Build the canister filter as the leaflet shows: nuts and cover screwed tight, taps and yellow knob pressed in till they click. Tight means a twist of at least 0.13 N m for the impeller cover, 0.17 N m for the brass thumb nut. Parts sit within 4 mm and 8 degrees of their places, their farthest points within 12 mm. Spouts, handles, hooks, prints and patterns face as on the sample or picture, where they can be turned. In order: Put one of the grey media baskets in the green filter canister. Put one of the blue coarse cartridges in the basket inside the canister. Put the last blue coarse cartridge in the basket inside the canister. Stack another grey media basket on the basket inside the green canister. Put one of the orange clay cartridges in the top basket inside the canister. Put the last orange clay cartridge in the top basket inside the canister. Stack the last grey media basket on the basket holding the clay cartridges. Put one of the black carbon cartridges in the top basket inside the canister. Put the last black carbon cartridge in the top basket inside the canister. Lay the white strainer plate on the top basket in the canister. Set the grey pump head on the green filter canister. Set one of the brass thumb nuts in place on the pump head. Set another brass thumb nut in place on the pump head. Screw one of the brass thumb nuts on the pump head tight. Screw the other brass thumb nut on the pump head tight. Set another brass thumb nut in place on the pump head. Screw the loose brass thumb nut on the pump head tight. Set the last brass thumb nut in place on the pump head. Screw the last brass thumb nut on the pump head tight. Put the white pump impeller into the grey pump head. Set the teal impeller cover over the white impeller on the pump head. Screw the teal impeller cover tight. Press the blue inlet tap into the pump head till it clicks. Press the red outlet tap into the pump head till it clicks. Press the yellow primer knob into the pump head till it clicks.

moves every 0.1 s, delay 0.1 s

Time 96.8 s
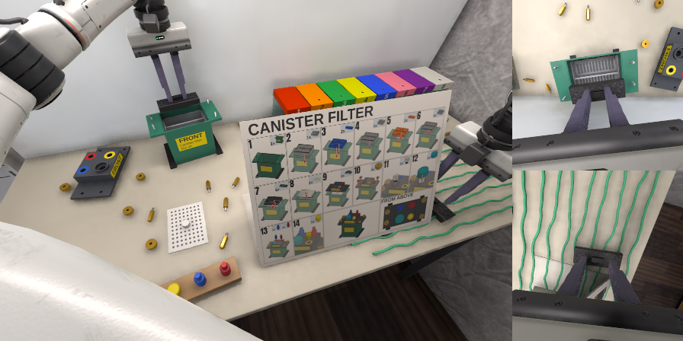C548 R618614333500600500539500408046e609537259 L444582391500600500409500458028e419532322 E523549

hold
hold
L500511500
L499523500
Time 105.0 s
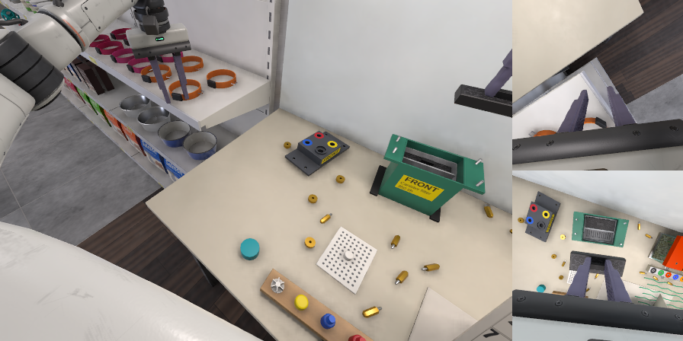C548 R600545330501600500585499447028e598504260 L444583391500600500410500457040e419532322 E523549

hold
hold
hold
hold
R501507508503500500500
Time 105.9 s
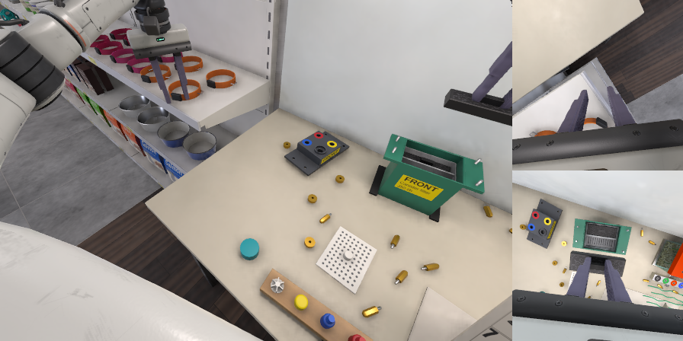C548 R601554336500600506585503447028e601510261 L444583391500600500410500457040e419532322 E523549

R505547495494500500500
R506548498495500500500
R506544505
R504532507
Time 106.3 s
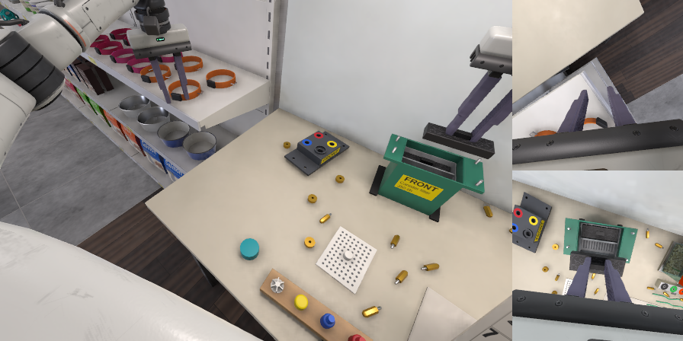C548 R604577337500600500585500447028e602520263 L444583391500600500410500457040e419532322 E523549

R502520505
R501509503
hold
R500500500
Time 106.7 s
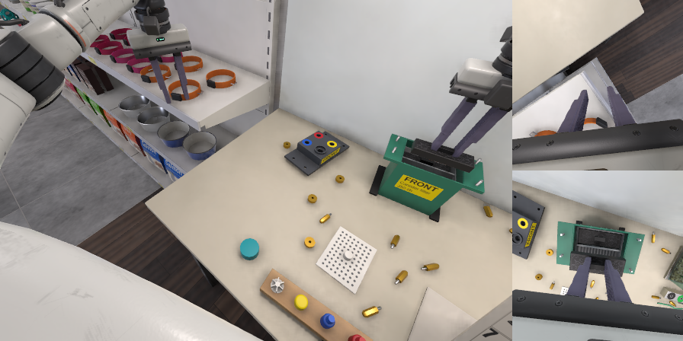C548 R605582339500600500585500447028e602522264 L444583391500600500410500457040e419532322 E523549

hold
R500501499
R499511499499500501500
R499521500
R499524500
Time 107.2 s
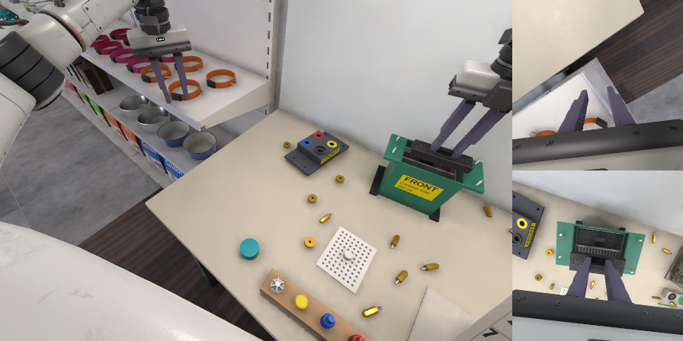C548 R604586339499600499585500447028e602525264 L444583391500600500410500457040e419532322 E523549

R500522500
R501517500
R500513500
R500514500
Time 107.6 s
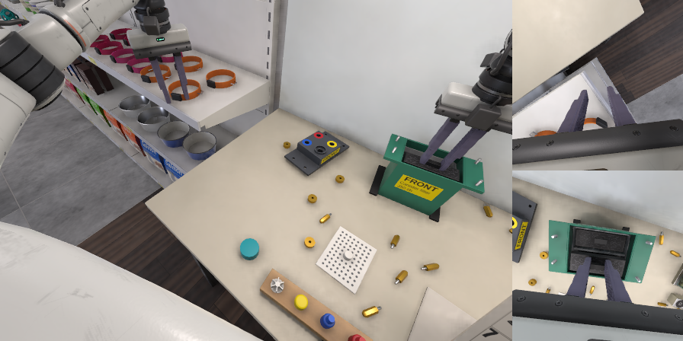C548 R604595339499600499585500447028e603529264 L444583391500600500410500457040e419532322 E523549

R500516500
R500514500
R500510500
hold
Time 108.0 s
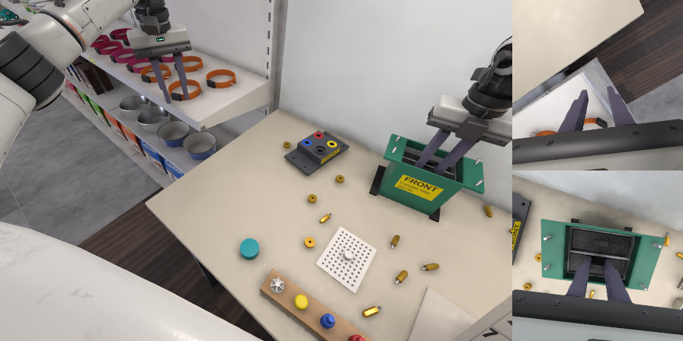C548 R604601339499600500585500447028e603532264 L444583391500600500410500457040e419532322 E523549

R500501500
hold
hold
R500501500500499500512 L508502493
L517505485500501500500
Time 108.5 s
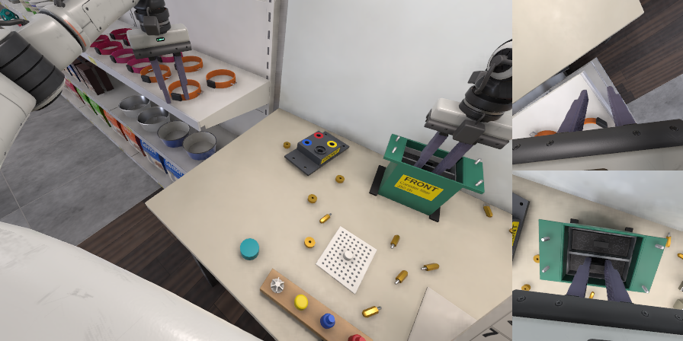C548 R604601339500600499585500447028e603532264 L444583391500600500410500457040e418533322 E523549

L527508476500502500500
L534510470500503500500
L538511467499503500500
R500499500 L539512466499502499500
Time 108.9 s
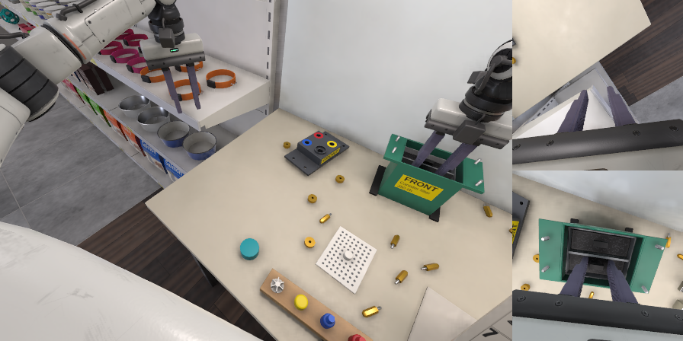C548 R604602339500600500585500448040e603532264 L457587380499600501408500461040e414538320 E523549

R500490500 L539512466499502499500e501507500
R500479500 L538511466499503500500e506505502
R500471500 L539511466499503500500e510507503
R500469500 L539512466500503499500e511509503
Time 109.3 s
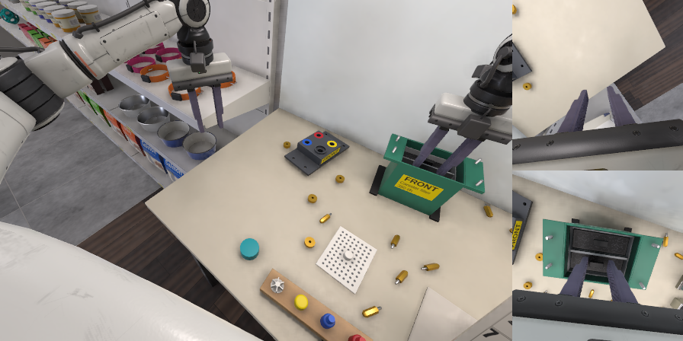C548 R604594339500600500585500448040e603528264 L477592363499600500407500464040e417541321 E523549

R500477500500495500500 L538512466500503499500e514508504
R499487500500490500500 L538511466499503500500e519508505
R500494500500486500500 L539511466499502500500e522509505
R501497500500483500500 L539511466500502499500e524507505
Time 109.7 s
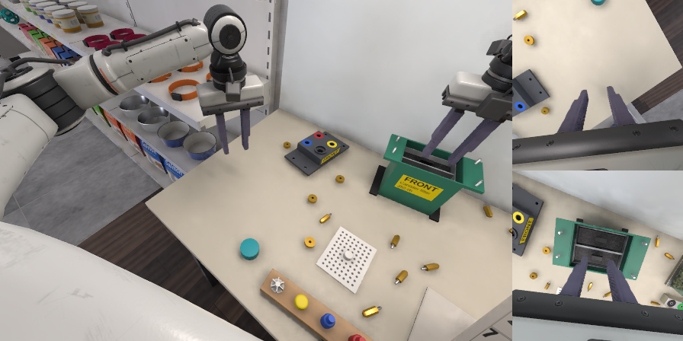C548 R604587339499600500590500457040e602525264 L492597350499600500405500468040e425545323 E523549

R501497500500482500500 L538512467500503499500
R500496500500482500500 L538512467499503500500
R500496500500482500500 L539512466499503500500
R500497500499482500500 L538512466500503500500
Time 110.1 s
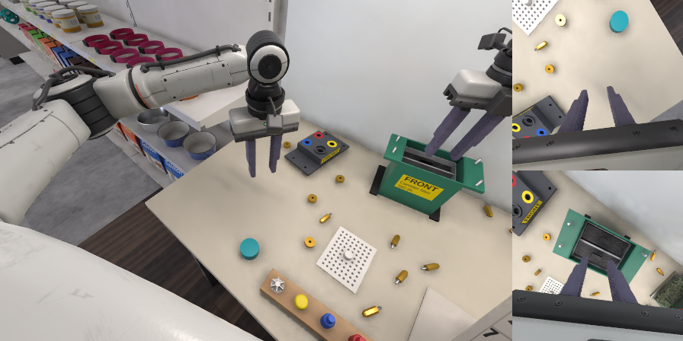C548 R604585339499600500599501483040e602524264 L509602335500600500404500472040e438548325 E523549

R500497500499482500500 L538512466500503499500
R500497500500482500500 L538512466500502499500
R501496500500483500500 L538512466500502500500e537505495
R501496500500483500500 L538512466500503500500e539504493
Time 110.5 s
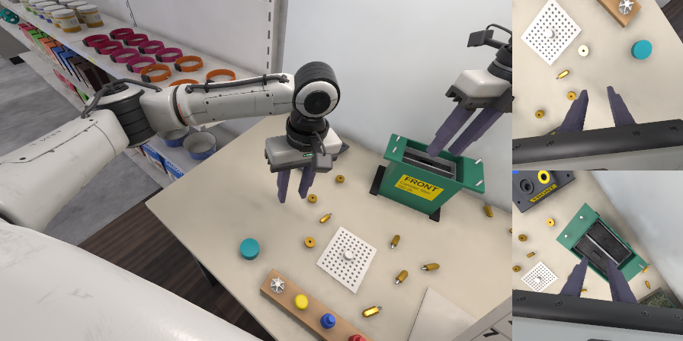C548 R605584339500600499599501514040e601524265 L528608318499600500403499476040e454552323 E523549

R500496500500482500500 L538512467500503499500e539506490
R500497500500482500500 L538513467499503499500e539508487
R500496501500482500500 L537512468e538506485
R500497500500484500500 L534511470500502499500e536504484
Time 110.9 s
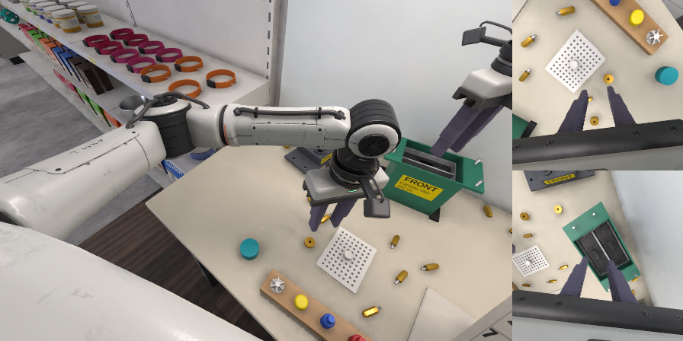C548 R605582339500600499593501537040e600523265 L543613305499600500402499480040e472554318 E523549

R499498500500490500500 L526508477500502499500
L516506486
L507503494500501499500
hold
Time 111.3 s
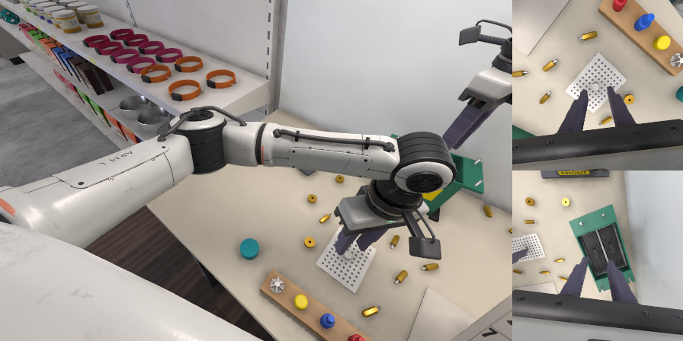C548 R604582339500600499587501549040e600523265 L553616296500600500402500482040e480556314 E523549

hold
L500500500500500500500
L500501500
L500506500
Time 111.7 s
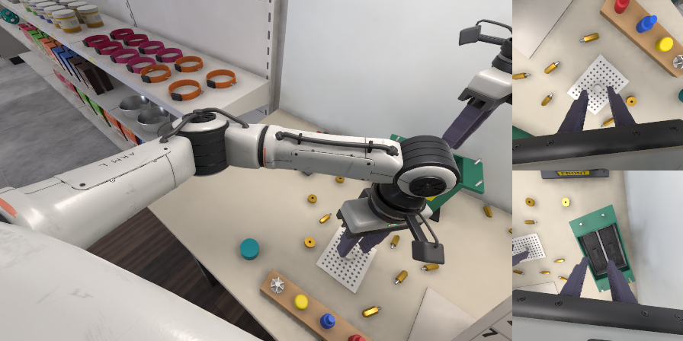C548 R604582339500600499587501549040e600523265 L553617296500600500402500482040e480556314 E523549

L500513500
L500515500
L500514500
L500512500
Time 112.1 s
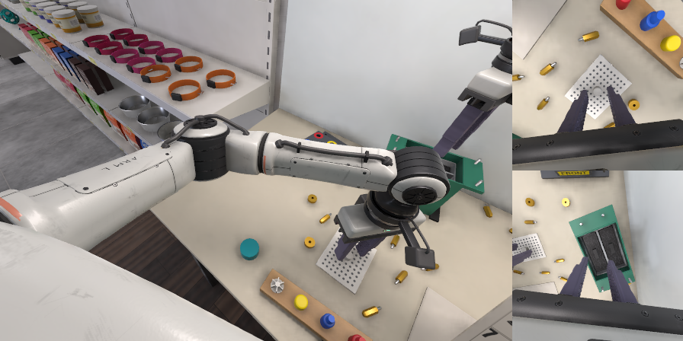C548 R604582339500600499587501549040e600523265 L553622296500600500402500482040e480559313 E523549

L500510500
hold
hold
L500500500500500500474
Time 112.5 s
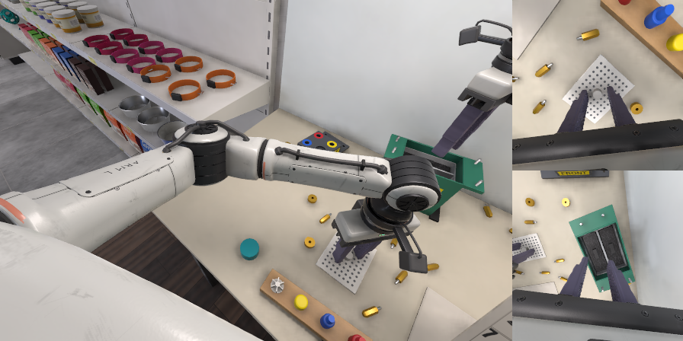C548 R604582339500600499587501549040e600523265 L553625296500600500402500482040e480560312 E523549

hold
hold
hold
hold
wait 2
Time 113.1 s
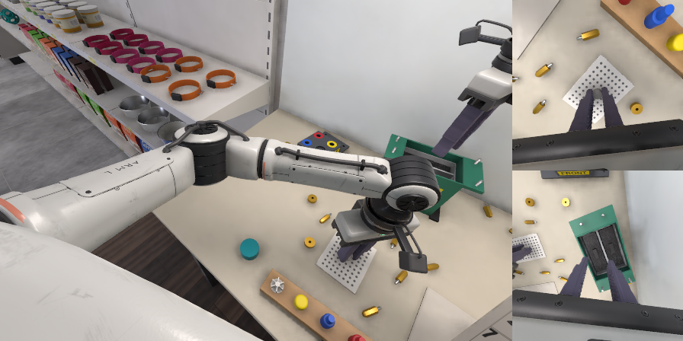C548 R604582339500600499587501549040e600523265 L553625296500600500402500482018e480560312 E523549

hold
L500492501500500500495
L497484504500501500500
L490480514500504500500
R500500500 L482478525500507500500
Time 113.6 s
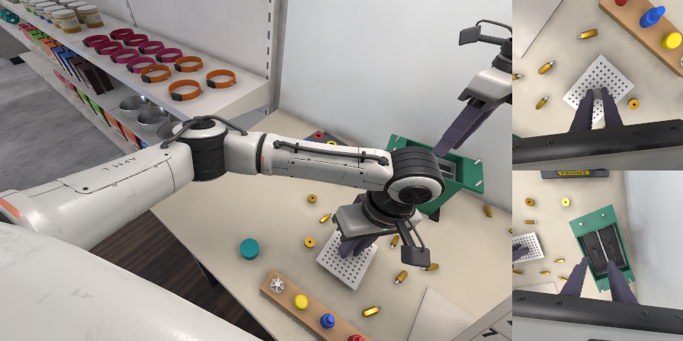C548 R604582339500600499587501549040e600523265 L551619299500600500401500485017e477557315 E523549

L476478533500508501500
L473480537500509501500e472484516
L472481540500510500500
L472482540500509500500
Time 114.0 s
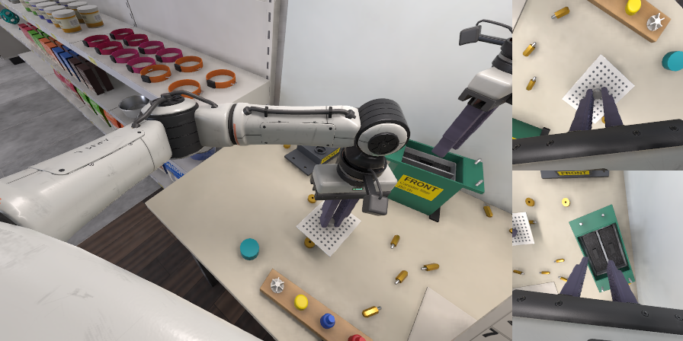C548 R604582339500600499587501549040e600523265 L540610315500600500400500499017e465551321 E523549

L472483540500509501500
L472483540500509501500
L471483540500509500500
L471483540500509500500
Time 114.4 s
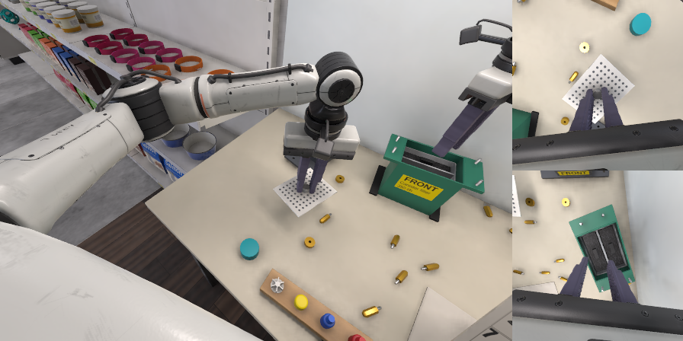C548 R604582339500600499587501549040e600523265 L527602333500600500401500513017e453546325 E523549

L471484540500510500500
L471484540501510501500e481485503
L472484540501509501500
L472484540501509500500
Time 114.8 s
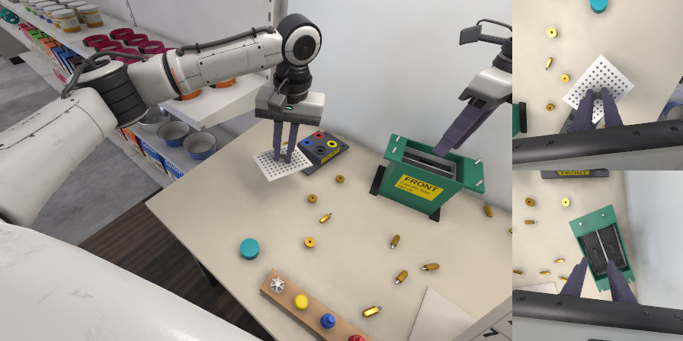C548 R604581339500600499587501549040e600523265 L514595350500600500404500527017e444540326 E523549

L471484541500509500500
L471483541500509500500
L472484540501510500500
L471484540501510500500
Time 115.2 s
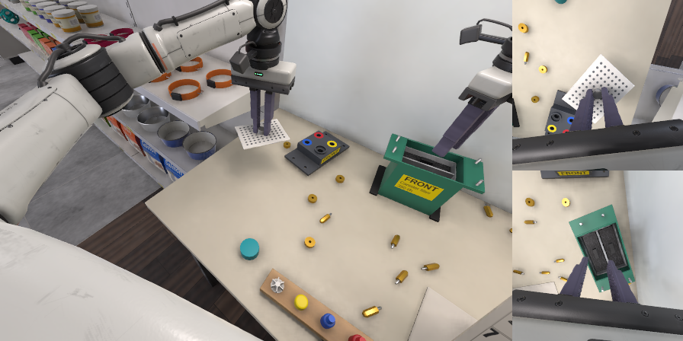C548 R604581339500600499587501549040e600522265 L501588368501600499409501541017e440536326 E523549

L472485539501509501500
L475486536501508501500
L481490527501507501500
L488494517501505500500
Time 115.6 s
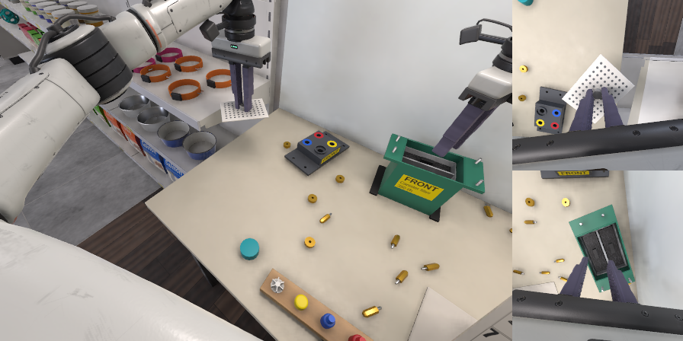C548 R604581339500600499587501549040e600522265 L489582384500600499415501552017e444531326 E523549

L495497509
L499499503
hold
hold
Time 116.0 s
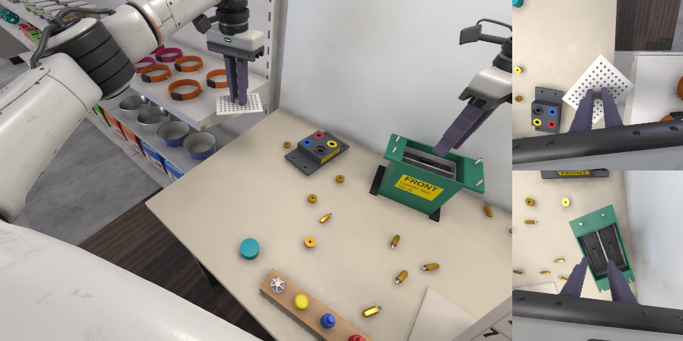C548 R604581339500600499587501549040e600522265 L488581385500600500415500553017e445530326 E523549

hold
B499500499
B493500490
B482500474
R501499497 L502498498 B470501458
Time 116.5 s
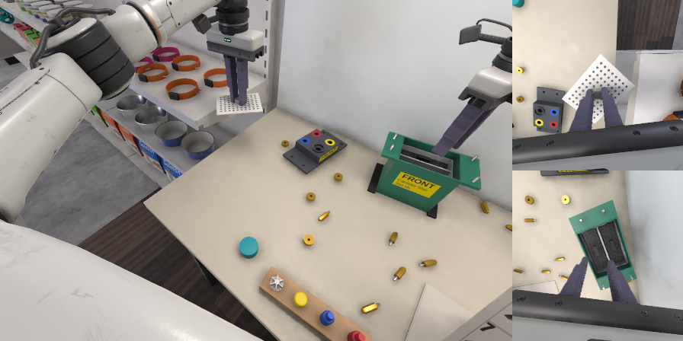C548 R604582339500600498587501549040e600522264 L488582385501600499415501553017e445530325 E523549

R502498496 B460502446
L501498498 B455503439
B456503438
B460502444
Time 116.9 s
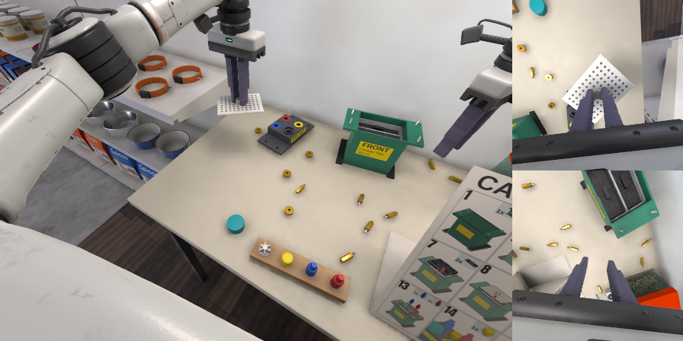C548 R605581339500600499587501549040e601523265 L489581385500600500415500553017e445530326 E523549

B468501455
B479501470
R499501502 L499501502 B493501487
R498502503 L497502503 B506500490
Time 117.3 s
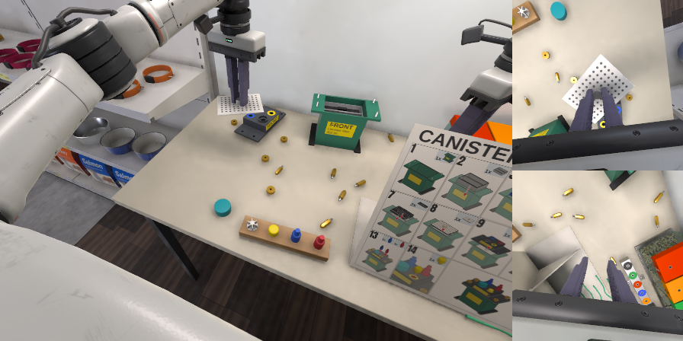C548 R605581339500600500587500548040e601523265 L489581385500600501415500553017e445530327 E523549

R499502503 B517499478
L503501500 B526499460
R504501499 L505500499 B534498446
B539498437
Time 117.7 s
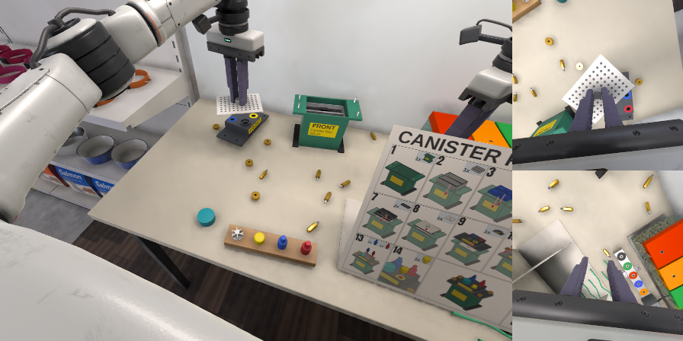C548 R605581339500600499587500548040e601523265 L489581385501600500415500553017e445530326 E523549

R501501500500500500500 L501501501 B541498434
B539498435
B535498442
L500498499501500500500 B529498453
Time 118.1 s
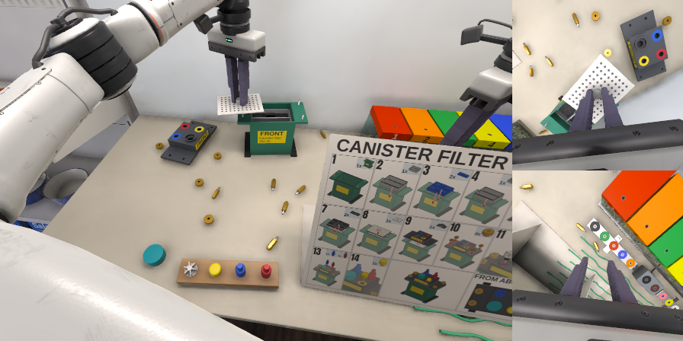C548 R605582338500600499587500548040e601522264 L489581385500600500415500553017e445530326 E523549

L499499500 B520499468
R498499500 L497499500 B509499484
R497498500 L496499499
hold
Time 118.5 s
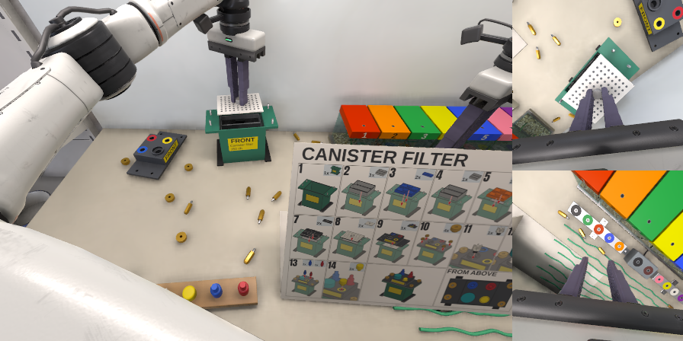C548 R604581339500600499587501548040e600522265 L488581385500600500415500553017e444530326 E523549

hold
hold
hold
hold
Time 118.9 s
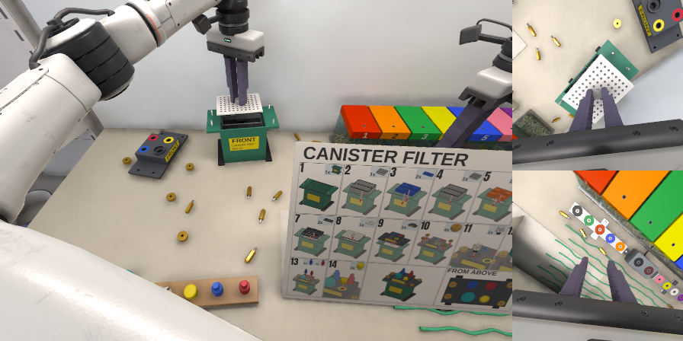C548 R605581339500600499587500548040e600522265 L488581385500600500415500553017e444530326 E523549

hold
hold
L502505499
L503509498
L504509498
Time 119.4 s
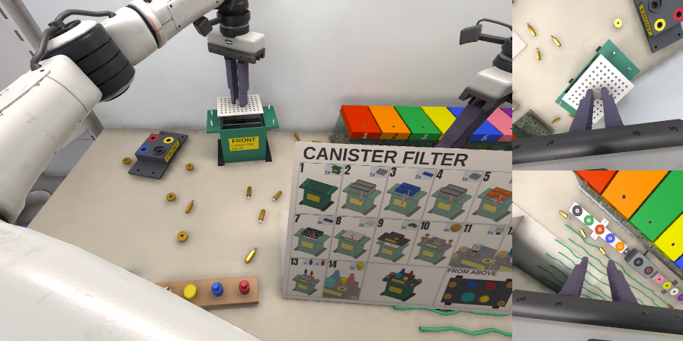C548 R605581339500600499587500548040e600522265 L489583385500600500415500553017e444531326 E523549

L503507499500501500500
L502505499
hold
L500500500
